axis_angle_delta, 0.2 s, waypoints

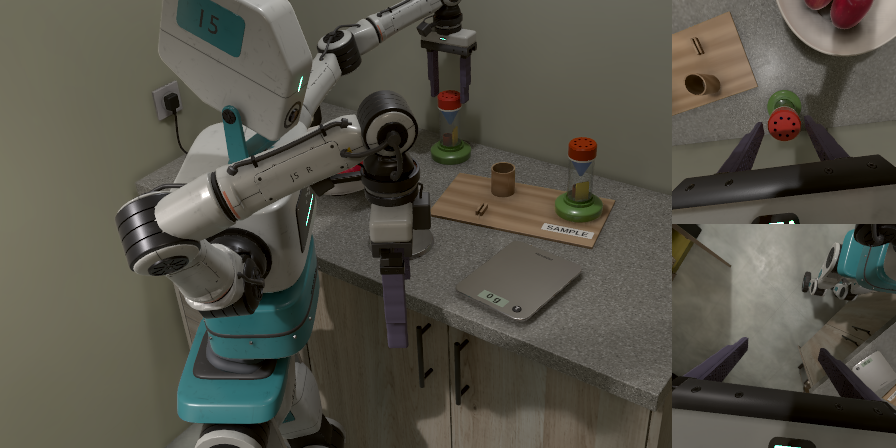R 324 -392 383, 0 0 -100, 0 100 0, 128. L 406 685 175, 0 0 -100, -84 55 0, 74. Base. Camera 386 -1257 1076, -13 83 -54, 99 9 -10

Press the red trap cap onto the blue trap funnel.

right position: 0.0 0.0 0.0
left position: 0.1 -0.6 2.6; rotation: 0.39 0.92 0.00 0.1; gripper: 11.4
base: 0.0 0.0 0.0
